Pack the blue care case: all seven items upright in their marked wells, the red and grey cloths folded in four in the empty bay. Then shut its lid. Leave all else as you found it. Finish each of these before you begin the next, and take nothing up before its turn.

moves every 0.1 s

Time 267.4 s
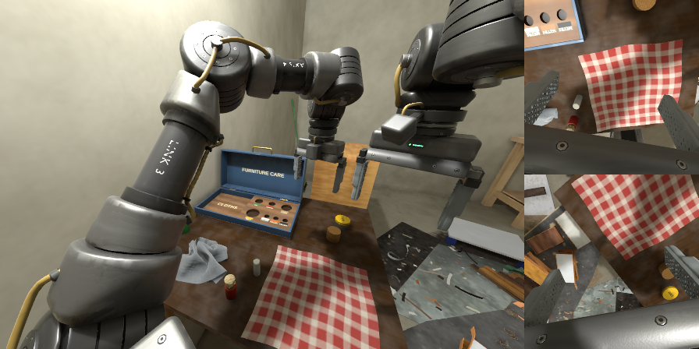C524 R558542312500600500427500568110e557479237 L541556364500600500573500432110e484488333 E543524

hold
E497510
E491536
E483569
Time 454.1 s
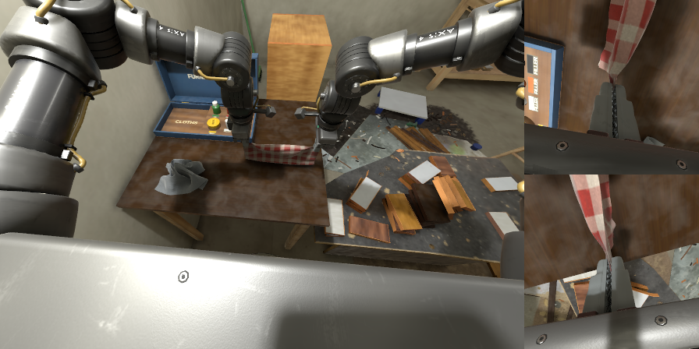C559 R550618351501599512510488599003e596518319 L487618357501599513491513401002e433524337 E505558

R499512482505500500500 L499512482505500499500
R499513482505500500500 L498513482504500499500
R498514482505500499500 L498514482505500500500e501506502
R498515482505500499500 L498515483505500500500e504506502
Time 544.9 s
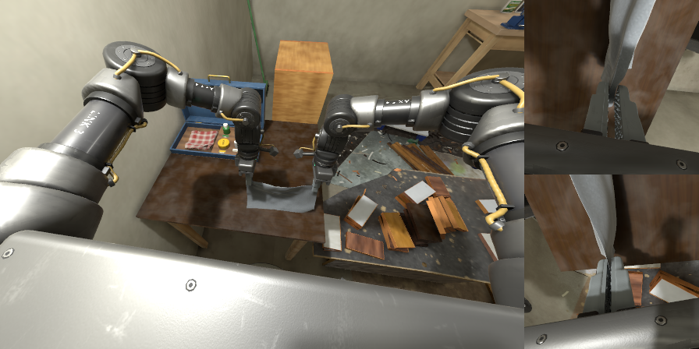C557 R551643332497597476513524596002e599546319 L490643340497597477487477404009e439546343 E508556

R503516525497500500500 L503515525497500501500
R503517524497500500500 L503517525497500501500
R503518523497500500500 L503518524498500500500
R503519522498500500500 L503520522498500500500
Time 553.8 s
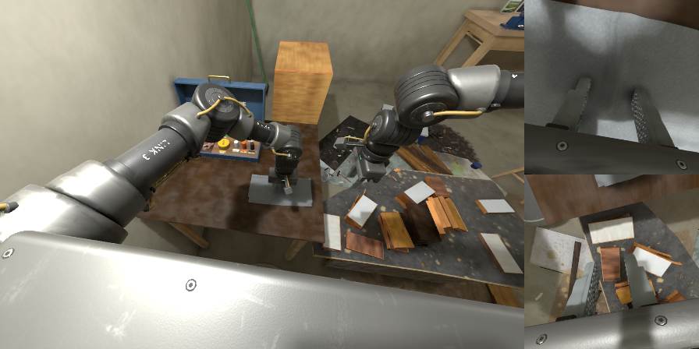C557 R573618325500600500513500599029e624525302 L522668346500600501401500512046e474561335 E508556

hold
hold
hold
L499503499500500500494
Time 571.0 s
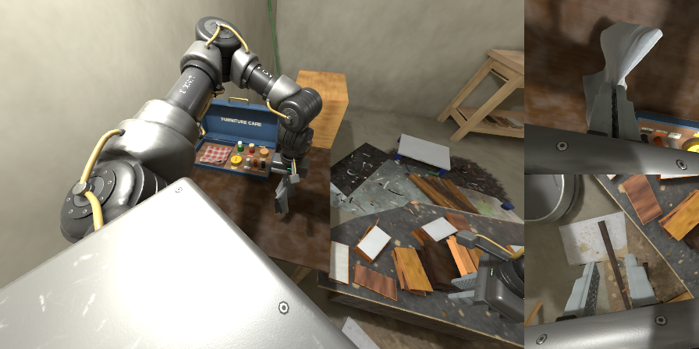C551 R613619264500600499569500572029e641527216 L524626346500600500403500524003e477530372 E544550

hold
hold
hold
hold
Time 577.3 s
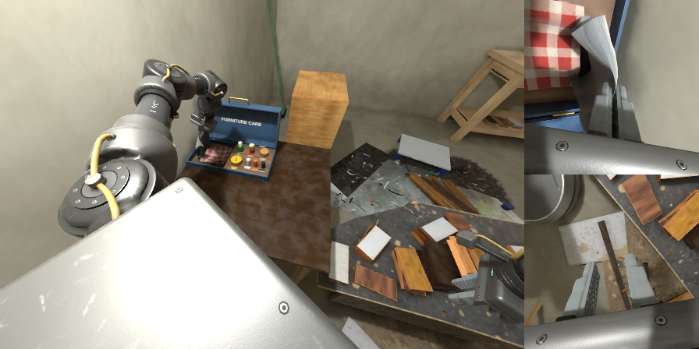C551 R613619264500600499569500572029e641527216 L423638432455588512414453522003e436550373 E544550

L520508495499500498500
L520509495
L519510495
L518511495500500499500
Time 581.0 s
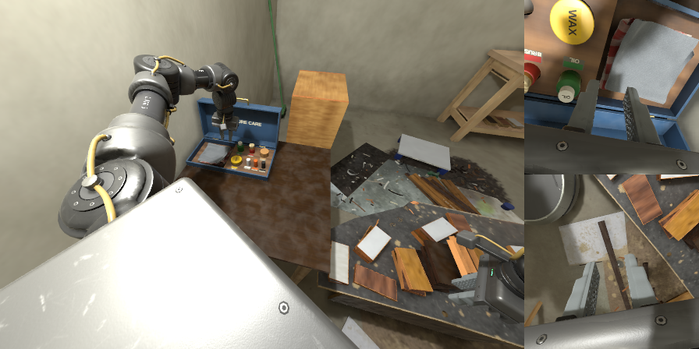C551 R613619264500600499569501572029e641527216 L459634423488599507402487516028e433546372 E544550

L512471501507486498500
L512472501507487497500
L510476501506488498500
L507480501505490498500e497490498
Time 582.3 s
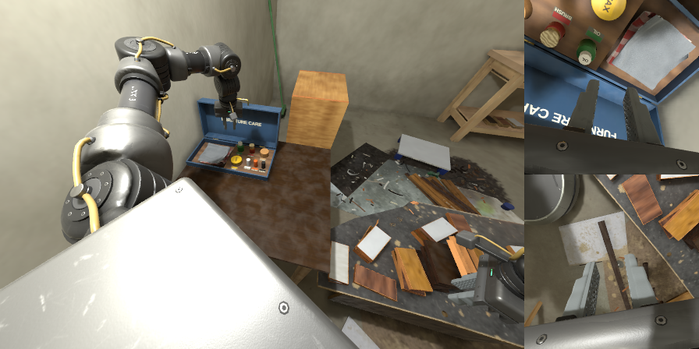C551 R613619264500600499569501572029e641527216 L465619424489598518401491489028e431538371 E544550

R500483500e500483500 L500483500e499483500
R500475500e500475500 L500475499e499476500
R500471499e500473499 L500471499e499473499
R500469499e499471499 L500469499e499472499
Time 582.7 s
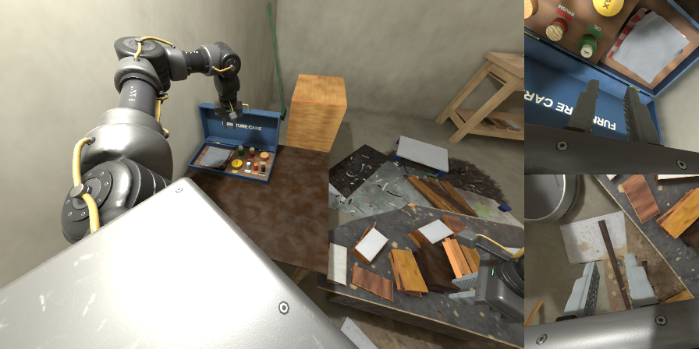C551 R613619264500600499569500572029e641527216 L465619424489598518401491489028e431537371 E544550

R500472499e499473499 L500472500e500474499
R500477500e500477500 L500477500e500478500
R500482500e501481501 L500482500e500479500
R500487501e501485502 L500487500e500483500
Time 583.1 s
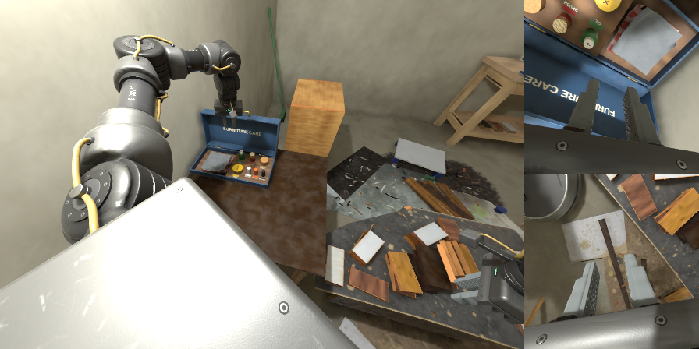C551 R613618264500600499569500572029e641526216 L465618424489598518401491489028e431537371 E544550

hold
hold
hold
hold
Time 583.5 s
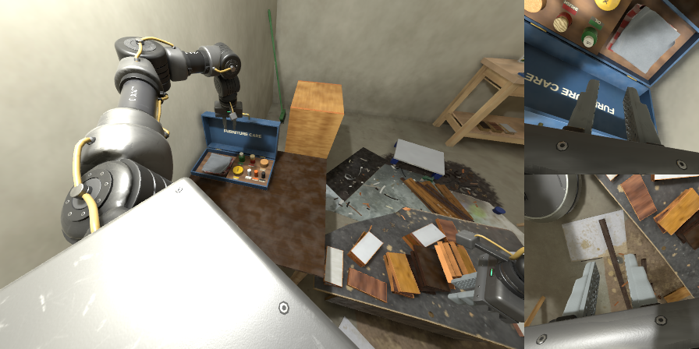C551 R613619264500600499569501572029e641527216 L465619424489598518401491489028e431538371 E544550

hold
L500499501501499499500
R500500499 L501499502502497498500
L503499505503494497500
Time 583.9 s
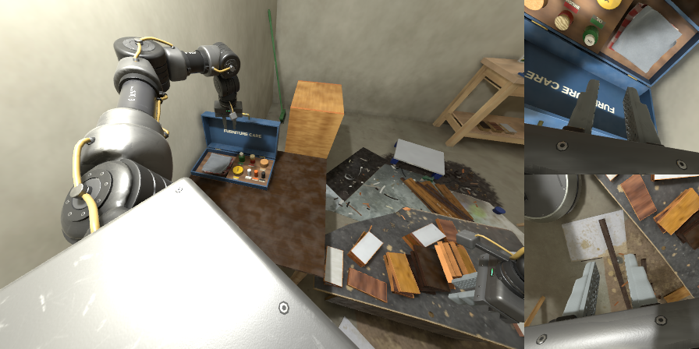C551 R613619264500600499569500572029e641527216 L465619424490598519401492487028e430538371 E544550

L504499507505492497500
L505498509507489495500
L506498511508486494500
L507497513509484493500
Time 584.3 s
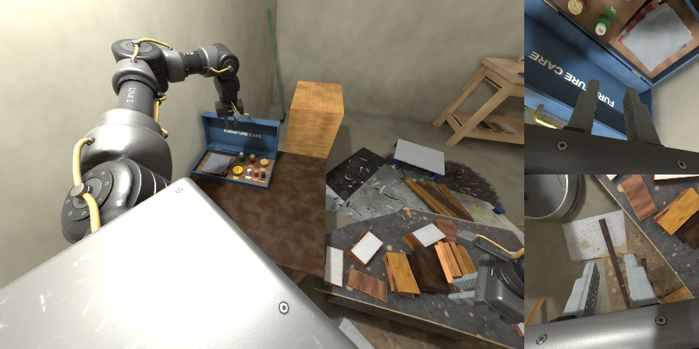C551 R613619264500600499569501572029e641527216 L467619428493596526404500473028e429539370 E544550

L507497514509484493500
L507498513509484493500
L506498513509484493500
L506497513509484493500
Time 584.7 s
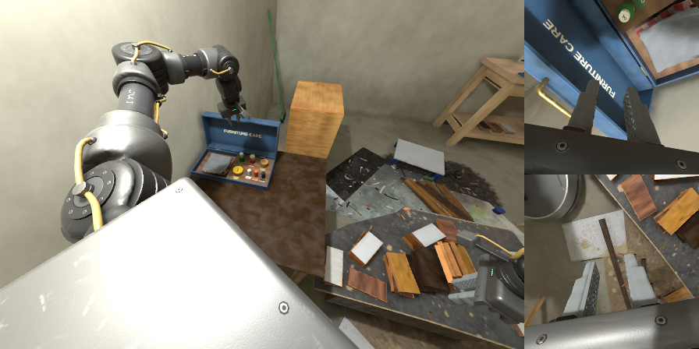C551 R613619264500600499569501572029e641527216 L469618433495593536413513453028e428540370 E544550

L506497513509484493500
L506497513509485494500
L506497513510485494500
L507497513510484493500
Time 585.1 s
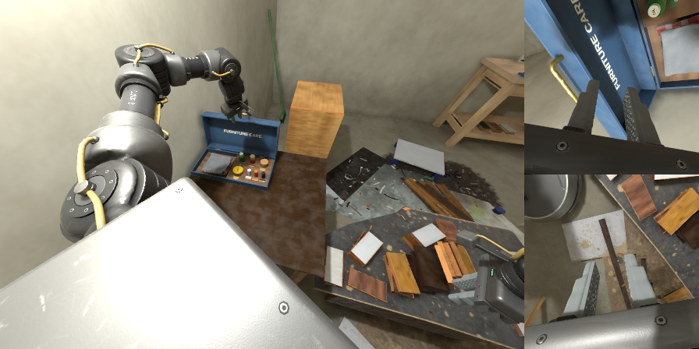C551 R613619264500600499569500572029e641527216 L472617439494588546426528438028e429541371 E544550

L506498513509484493500
L505497513509485493500e508499503
L505497513509485493500
L505497512509484493500
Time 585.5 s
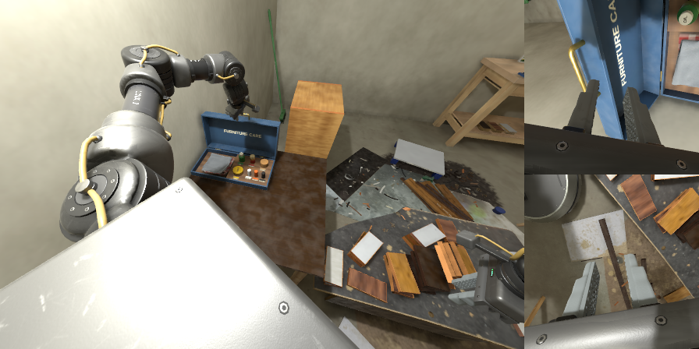C551 R613619264500600499569500572029e641527216 L474616444492583555444542429028e432542371 E544550

L504497511509484493500
L504498511509484494500
L503498511509484494497
L502499511510484493500
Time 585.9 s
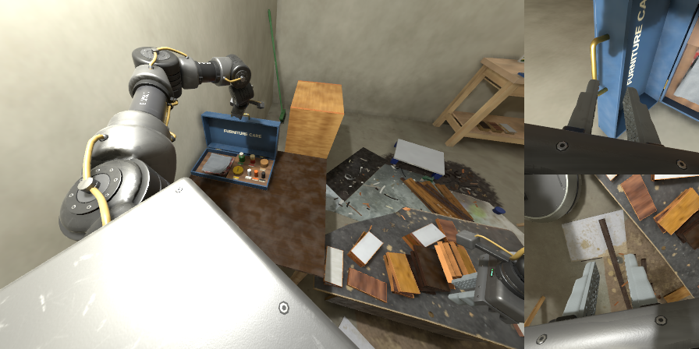C551 R613619264500600499569500572029e641527216 L476615448486577563465555424026e437543373 E544550

L502500510509485494500
L502502516507489495500
L502505521
L500508521
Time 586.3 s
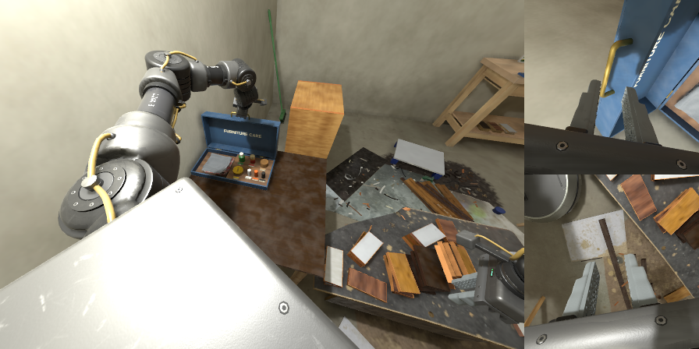C551 R613619264500600499569500572029e641527216 L476616455481572567481564426025e442545374 E544550

L498509517500500500500
L497507512
L498504507
hold
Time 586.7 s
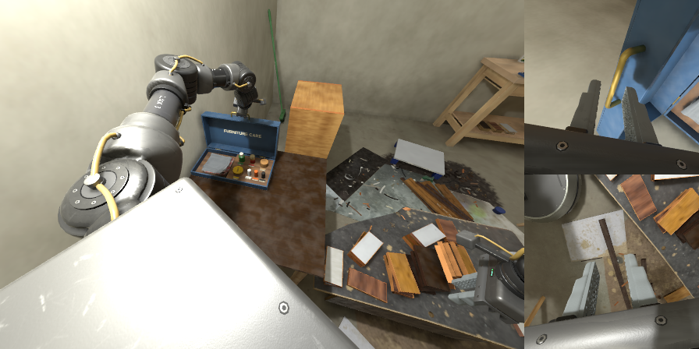C551 R613619264500600499569500572029e641527216 L475619460481572567481564426025e445547375 E544550

L500500500
hold
hold
L500501501
L499502502
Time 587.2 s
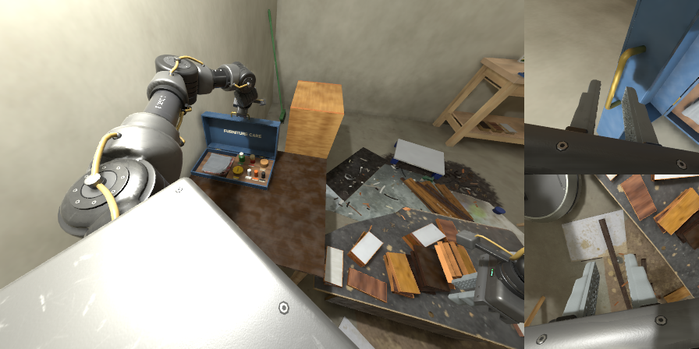C551 R613619264500600499569500572029e641527216 L475619460481572567481564426025e446548375 E544550

L499504504
L499505505
L498508507
L497510509
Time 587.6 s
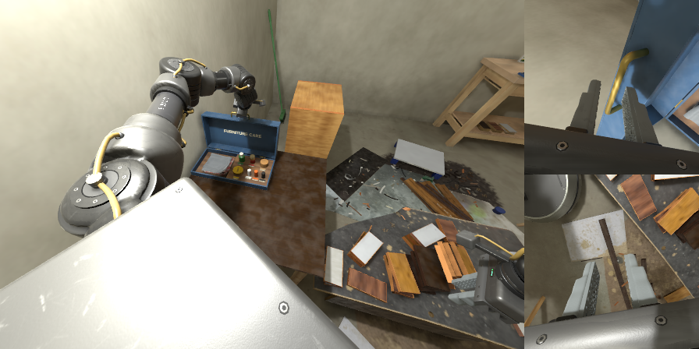C551 R613619264500600499569500572029e641527216 L475622463481572567481564426025e447549375 E544550

L497510509
L498507507
L498505504
L499503502
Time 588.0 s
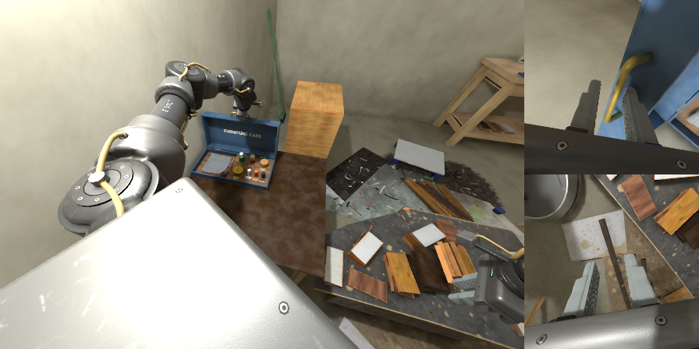C551 R613619264500600499569500572029e641527216 L474625465481572567481564426025e449551375 E544550

L500501501
hold
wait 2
L499500499500500500493
L499501498
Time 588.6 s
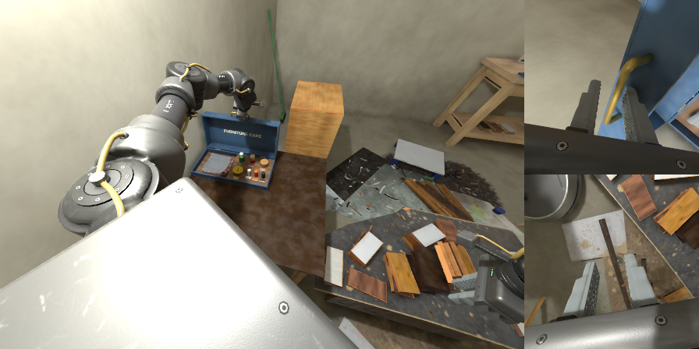C551 R613619264500600499569501572029e641527216 L474625465481572567481564426025e449552375 E544550

hold
L500501498500500500493
hold
L500501499500500500496
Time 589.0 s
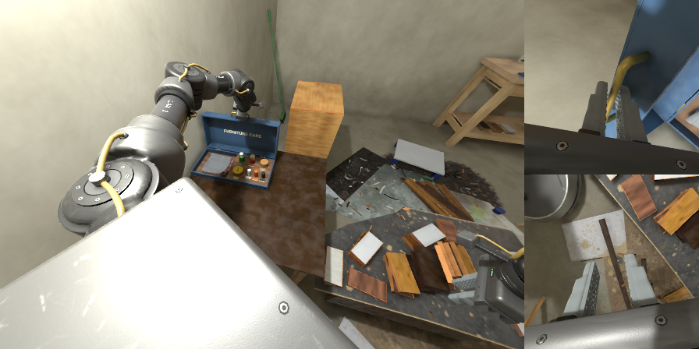C551 R613619264500600499569500572029e641527216 L474626465481572567481564426011e449552375 E544550

hold
L500500500500500500497
hold
hold
L500499499
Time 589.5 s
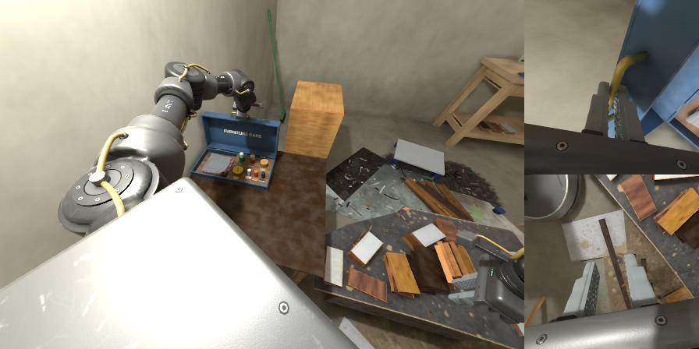C551 R613619264500600499569500572029e641527216 L474626465481572567481564426008e449552375 E544550

L499499497
L499498494
L498497490
L497497487
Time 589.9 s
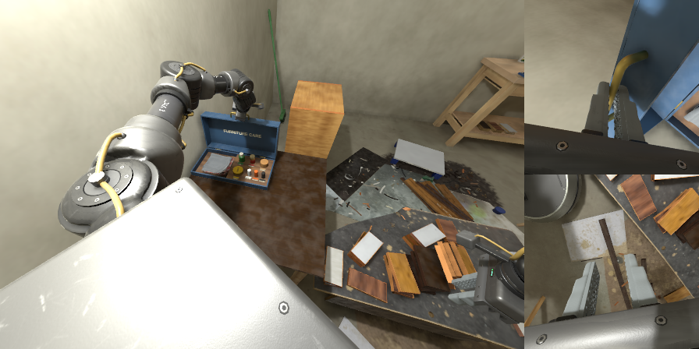C551 R613619264500600499569501572029e641527216 L473625462481571567481564426008e446551375 E544550

L496496484499500500500e488491498
L496497483498500500504e488492498
L496497483
L496498483
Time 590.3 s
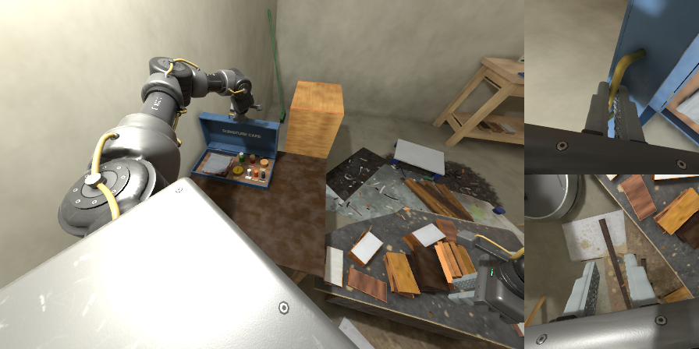C551 R613619264500600499569501572029e641527216 L471624456481572566480563425008e441549374 E544550

L496498483
L495499483498500500500
L496500483
L495500483
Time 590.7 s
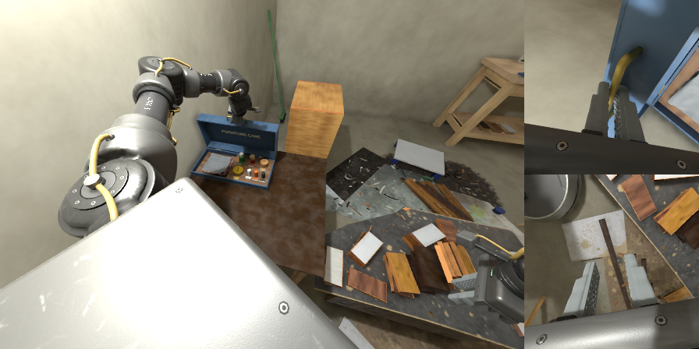C551 R613619264500600499569501572029e641527216 L470623449481573566480563425008e436548373 E544550

L495501483
L495501483498499501500
L496502483
L496502486
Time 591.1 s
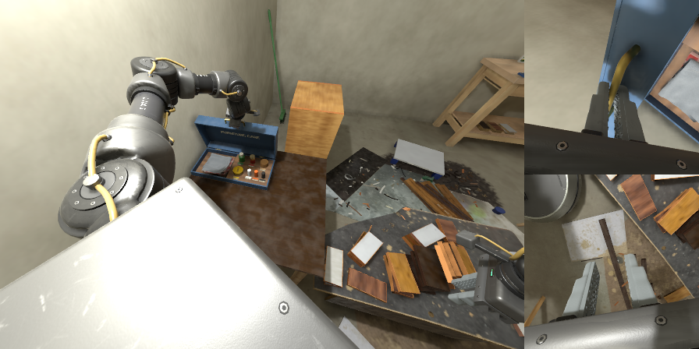C551 R613619264500600499569500572029e641527216 L468623443479573565480562424008e432548372 E544550

L497502489499500500500
L498502493
L499502496
L499501498499500500500
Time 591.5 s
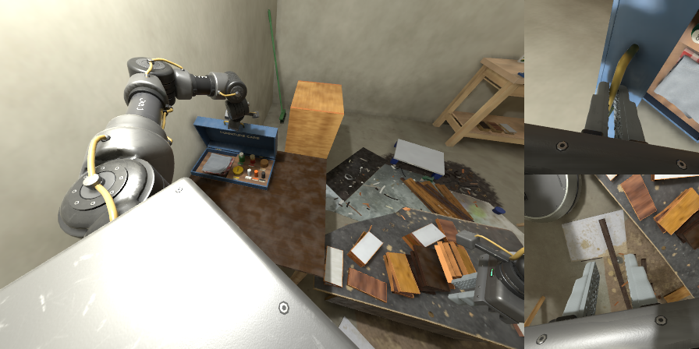C550 R613619264500600499569500572029e641527216 L467624440480574564480561424008e431548372 E544550

hold
hold
L499501499
L499501498
L498502495499500500500
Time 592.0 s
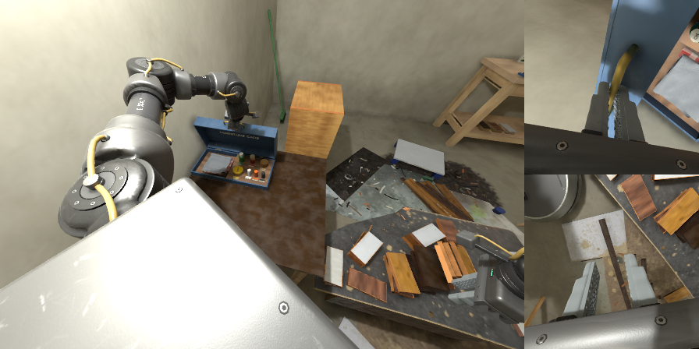C551 R613619264500600499569500572029e641527216 L467624440480574564480561423008e430548371 E544550

L498502493
L497503490
L496503488499500500500
L496505484498500500500
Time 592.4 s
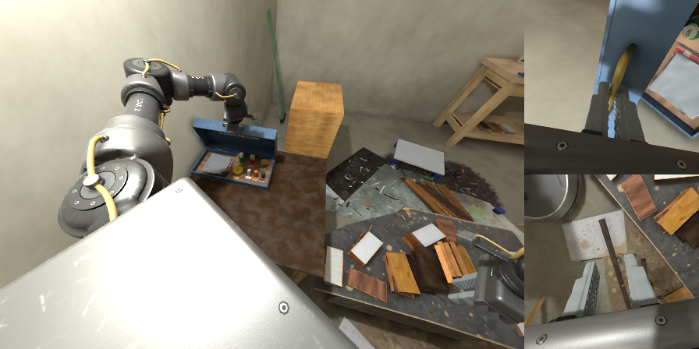C551 R613619264500600499569501572029e641527216 L466624436480574564480560423008e428548371 E544550

L495506482
L495507480498500501500
L494508480497500501500
L494509480
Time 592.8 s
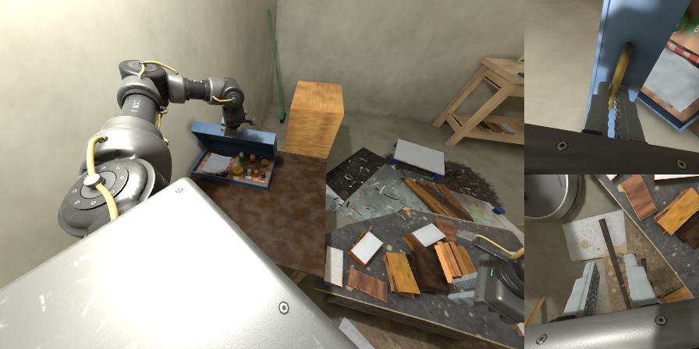C551 R613619264500600499569500572029e641527216 L464627428479576562480558421008e426549370 E544550

L494510479498500501500e496501498
L494511479497500501500e497501499
L494512480e497502499
L494512481497500501500e497503500
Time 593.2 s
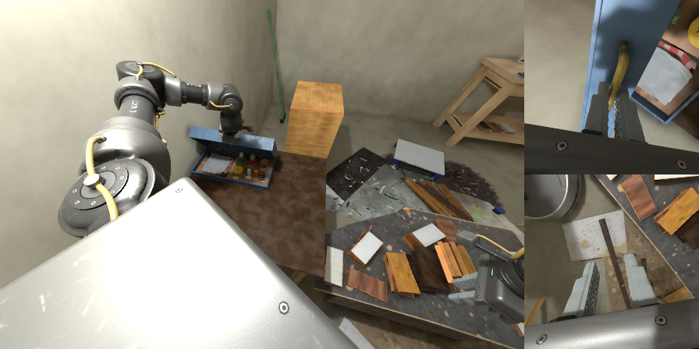C551 R613619264500600499569501572029e641527216 L462630420479577560480556420008e424549369 E544550

L494513481e498503498
L495514482497500501500
L495514482
L495515482497500501500
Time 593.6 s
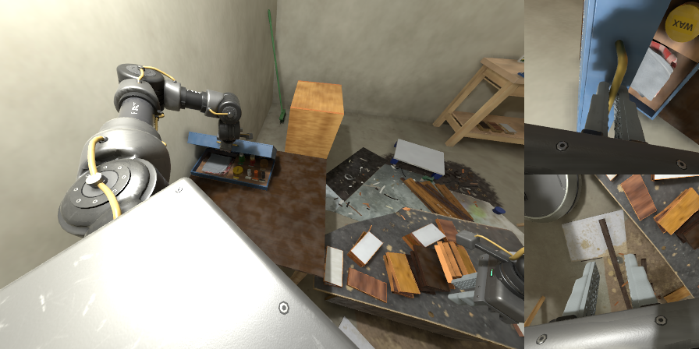C551 R613620264500600499569501572029e641527216 L460636413478579557479553418008e423551369 E544550

L495516483
L495516484498500501500
L495516484498501501500
L496517485497501501500
